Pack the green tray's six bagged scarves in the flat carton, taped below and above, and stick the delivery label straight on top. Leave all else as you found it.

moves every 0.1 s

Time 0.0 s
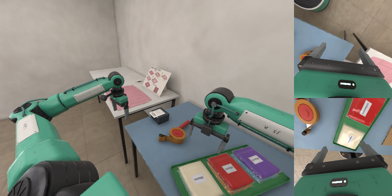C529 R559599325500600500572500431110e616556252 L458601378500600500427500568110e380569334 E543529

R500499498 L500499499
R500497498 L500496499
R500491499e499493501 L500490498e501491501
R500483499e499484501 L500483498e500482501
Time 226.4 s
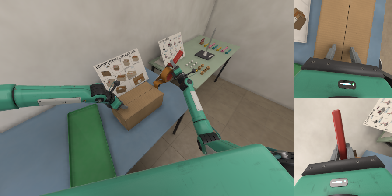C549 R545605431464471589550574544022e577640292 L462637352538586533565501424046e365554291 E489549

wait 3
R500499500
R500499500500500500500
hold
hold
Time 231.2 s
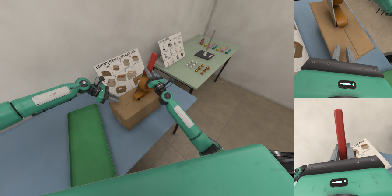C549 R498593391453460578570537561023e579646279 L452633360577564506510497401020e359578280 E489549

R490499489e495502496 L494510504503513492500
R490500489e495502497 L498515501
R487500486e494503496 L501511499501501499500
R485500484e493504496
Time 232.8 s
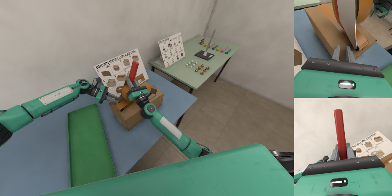C549 R472593368452460578570536561023e568650274 L450636362583556498498500400020e363585282 E489549

R482495483505500494500
R480487481509500490500
R479483480510500489500
R479481480510500490500
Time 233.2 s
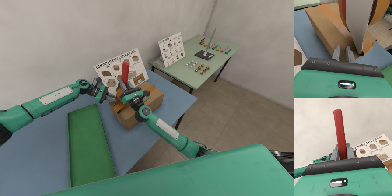C549 R464589360448459575574523563022e566648278 L450636362583556498498500400020e363585281 E489549

R479480480510499490500
R480480481509499490500e498490522
R487487487e498493515
R496494495502500498500e499497506
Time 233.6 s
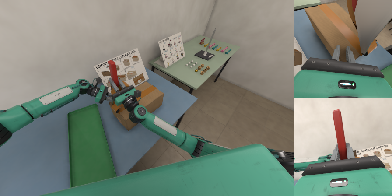C549 R455582353442458570576505565022e566645286 L450637361583556498498500400020e363585281 E489549

hold
R501498500
R499498498501500499500
R486496487506500493500
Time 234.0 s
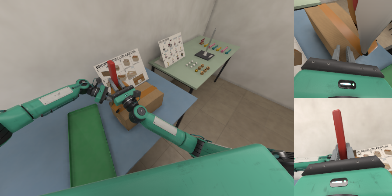C549 R455582353442458570576504565022e566645286 L450637361583556498498500400020e363585281 E489549

R472494474512500487500
R461497465516500483500
R456502460518499480500e485487524
R455506459519499478500e483485526
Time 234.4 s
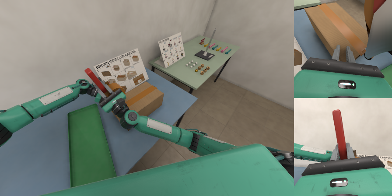C549 R439581339432459561573472562022e561640295 L450637361583556498498500400020e363585281 E489549

R456509460519500478500
R459519462520500478500
R462530465519499478500
R465538468519499478500
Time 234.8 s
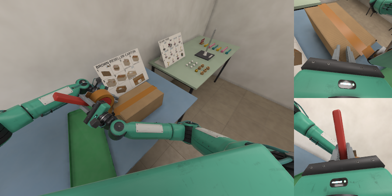C549 R421590323420468551557434549022e554633304 L450636361583556498498500400020e363585281 E489549

R468541470519499479500e483489511
R476544478517500481500e488493506
R486545487514500484500
R499531498509500490500
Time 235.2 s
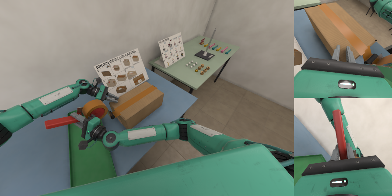C549 R410609314413480544536411530022e549631307 L450637361583556498498500400020e363585281 E489549

R510513507
R514502511
R514500511500500499500
R509504507501500499500
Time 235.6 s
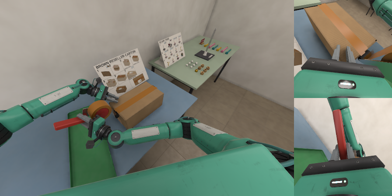C549 R414613317412481543533410529022e554630308 L450637361583556498498500400020e363585281 E489549

R505510504
R503513503
R502513502
R502513502
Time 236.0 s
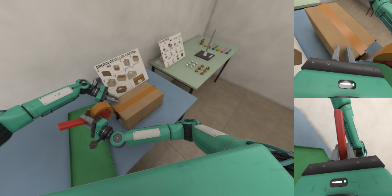C549 R415618318412481543533410529023e555632306 L450637362583556498498500400020e363585282 E489549

R502512501
R502508502
R502502501
R496496496
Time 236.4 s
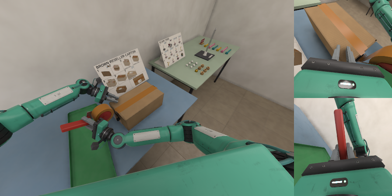C549 R415621318412481543533410529023e556633305 L450637362583556498498500400020e363585282 E489549

R488490489
R485473486500500500500
R487455487498500502500
R490444489497500503500e477479521
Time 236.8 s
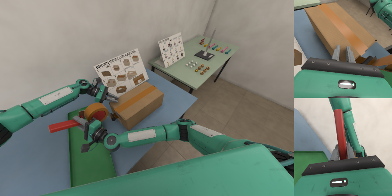C549 R409611313412481544534411529023e548631307 L450637361583556498498500400020e363585281 E489549

R492443491497499504500e476468529
R495462494e484473524
R499485498e493487511
Re499497502
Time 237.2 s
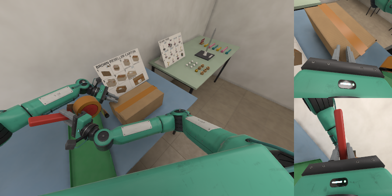C549 R407595311413479544537413532023e541622315 L450636361583556498498500400020e363585281 E489549

hold
R502497499499499500500 L501504498
R508485494493488503500e513487515 L497493495499499503500
R516469487486475506500e527470530 L493478493498498503540
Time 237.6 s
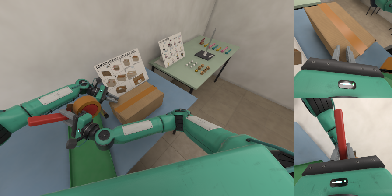C549 R408592310410479539537416540023e544620317 L450636360582557498498499400020e362583281 E489549

R521460483482469508500e533470528 L489468493496497503540
R524457480481467508500e532483515 L485469492494494503540
R526454480482466508500e529492507 L479476492490490505532
R528451480483466508500e523496503 L474482492486487506500
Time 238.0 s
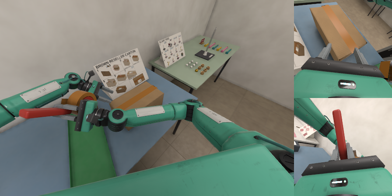C549 R417575302404473500518436575022e556612324 L442624358579561501509490401080e355574276 E489549

R533450482486469506500 L472486493484486506500
R539450487491472503500e521490506 L472489493484485506500
R546463502495480496500e536479511 L473489494485484506500
R552480520498488489500e554469512 L473490494485483507500
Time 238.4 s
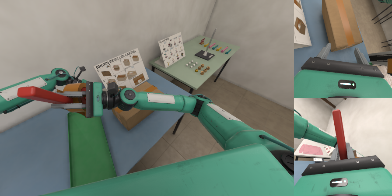C549 R432557298410468469487451586022e568605328 L430619355573568503532470410080e350566270 E489549

R555492531500494486500e563462508 L474490494485482507500
R553499536501498484500e564459502 L474490494486482506500
R552502538500502482500e562459495 L473490494487482505500
R551502539500504481500e561457490 L473490494487482505500
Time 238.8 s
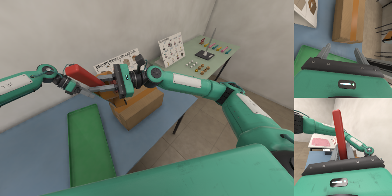C549 R455556313406489466473458587022e595587329 L417615353565576507558457431080e346558264 E489549

R551503540499507480500e558450486 L473490494487481505500
R552503542497509479500e555448481 L473490494488481505500
R552503542495512478500e548449477 L474490494489481505500
R553503543493515478500e542451474 L474491494489480505500
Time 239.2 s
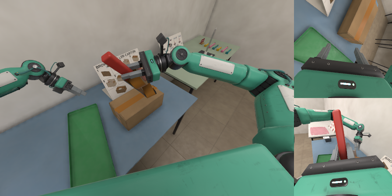C549 R477557330404517479475472593022e618566320 L405611351556582510578452460080e343553258 E489549

R553503543491518479500e538457472 L475491494489479504500
R553503544490521480500e530464472 L475491494490479504500
R554503544488524482500e526469472 L475490495491479504500
R554505544487526484500e520475475 L474491494491479504500
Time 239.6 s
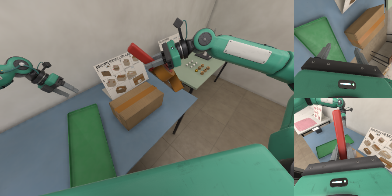C549 R499559349409542502499493600022e632550308 L394607349547587514588453494080e341548252 E489549

R548513543485529484500 L474490495491479503500
R540525542483532484500 L475491495492478503500
R531537540482532484500 L475492495493478503500
R525546538482532484500 L475491494493478503500
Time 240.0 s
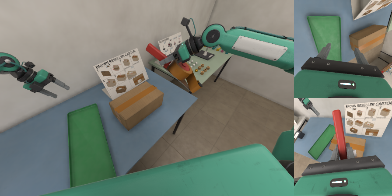C549 R517569367427564525542513590022e635543304 L382603348538591518586458529080e339545247 E489549

R521552536483533484500e482488519 L475492494493478502500
R520555535484534485500e476489524 L476491495494478502500
R519555534486534486500e472492527 L476491495494477502500
R519556533488535486500e467496530 L476491494495477502500
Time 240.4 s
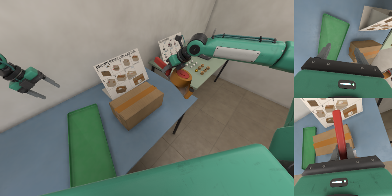C549 R525593382457583535582519555022e627539312 L372600346529594520572465560080e338543242 E489549

R519555533492536487500e464500531 L476491494495477502500
R519554533496536488500e463504530 L478491495495478501500
R520553533499536488500e458508531 L486493496497486501500
R519551531500535489500e456514530
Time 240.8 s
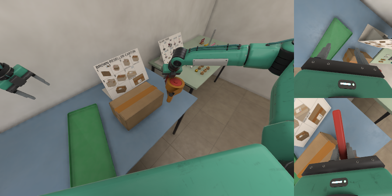C549 R533617397493590542600506504022e612541325 L363597344521595522552470580080e338542239 E489549

R513532520500523493500e469512520 L500499499
R506510506500509497500e486504508
hold
hold
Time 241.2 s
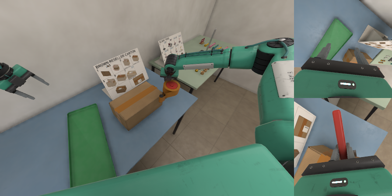C549 R536626402507590543599501483022e605543329 L362597344520596522552471581080e338542239 E489549

hold
R501500500498500500500
L501500500
L501499500
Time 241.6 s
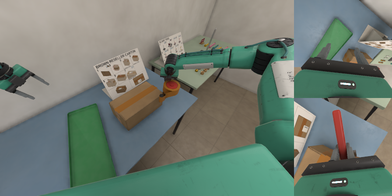C549 R536626402507590542599500483022e605544329 L362597344520596522552471581080e338542239 E489549

hold
L501499499
hold
L501499499
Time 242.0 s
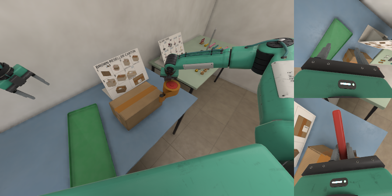C549 R536626402507590543599500483022e605544329 L362597345520596522552471580080e338542239 E489549

B499501502
R501498498498500500500 B498503507
R500497497 B495507516
B493510525
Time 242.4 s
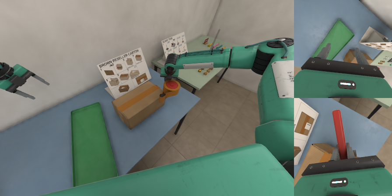C549 R536626401506591541599501483022e606543328 L362597344520596522552471581080e338542241 E489549

B490514534
B487517542
B484520550
B482523557
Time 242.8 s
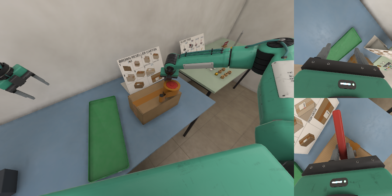C549 R536626401507591542599500483022e608543327 L362597344520596522552471581080e339542243 E489549

B481526563
B479528569
B477529574
B475530578
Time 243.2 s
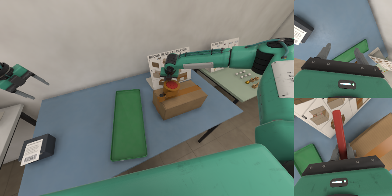C549 R536626401507591541599500483022e610543327 L363597344520596522552471581080e340542245 E489549

B474532580
B474533582
B474532582
B474531581
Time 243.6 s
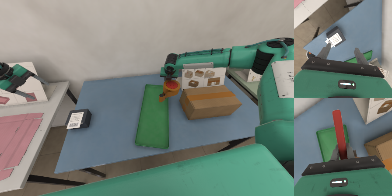C549 R536626402507591542599500483022e610543327 L363597344520595522552471580080e341542245 E489549

B475532580
B476531578
B476529574
B478527569
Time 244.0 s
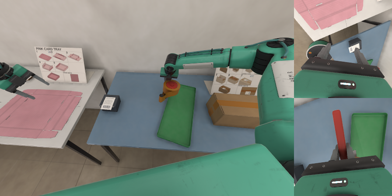C549 R536626402507591542599500483022e610543328 L363597344520595522552471580080e341542245 E489549

B480526564
B482523558
B484520551
B487517543
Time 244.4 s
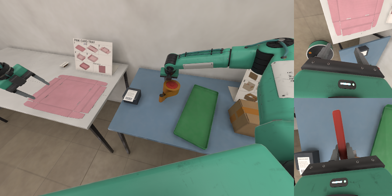C549 R537626402507591542599500483022e608544329 L363597345520595522552471580080e340542243 E489549

B490514534
B493511526
B495507517
B498503508
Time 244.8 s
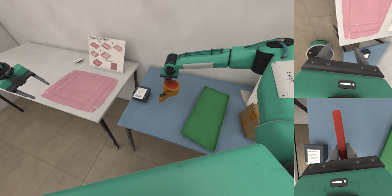C549 R537626402507591542599500483022e606544329 L363597345520595522552471580080e339542240 E489549

hold
hold
hold
hold
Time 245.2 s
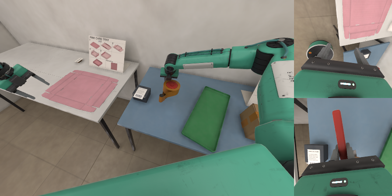C549 R536626402507591542599500483022e604544329 L362597344520596522552471580080e338542239 E489549

R502522499 L500499498
R504547500
R505559500499501500500e488531508 L502499501
R504555500e486526508
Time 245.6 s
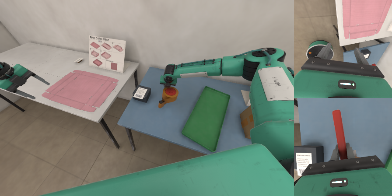C549 R537645403507591542598500482022e602552331 L363597345520596522552471580080e338542239 E489549

R503549499e488526505
R501542498e487525505
R501535498500500500500e488521504
R501530497e488519504
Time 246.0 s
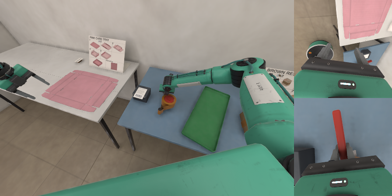C549 R538663403507590542598500482022e597562333 L363597345520596522552471580080e338542240 E489549

R501521498
R501516498500500500538
R500508498
hold
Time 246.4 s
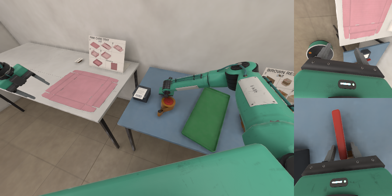C549 R538670403508590543598500482059e595567334 L363597345520595522552471580080e338542240 E489549

hold
hold
hold
R501495499
R501474499
